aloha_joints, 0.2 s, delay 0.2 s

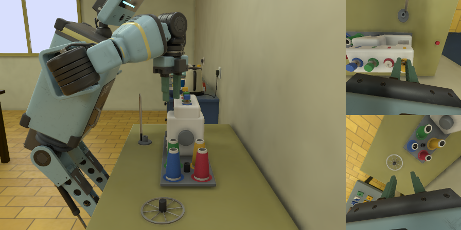R joints 130 76 -79 115 -76 110 -98, 397 -401 344, 0 -1 -100, 65 76 0, 38. L joints 129 28 -84 110 -75 98 -109, 423 86 322, 0 1 -100, 21 98 1, 13. Torso joints 415. Base. Camera 395 -1240 517, 1 96 -27, 100 -1 0
[2.258, 0.489, -1.467, 1.917, -1.302, 1.707, -1.903, 0.12, 2.263, 1.330, -1.385, 2.009, -1.334, 1.927, -1.708, 0.35, 0.415, 0.000, 0.000, 0.000]

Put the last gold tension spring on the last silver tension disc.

[2.245, 0.311, -1.467, 1.667, -1.344, 1.719, -2.048, 0.00, 2.264, 1.330, -1.384, 2.011, -1.332, 1.927, -1.706, 0.35, 0.415, 0.000, 0.000, 0.000]
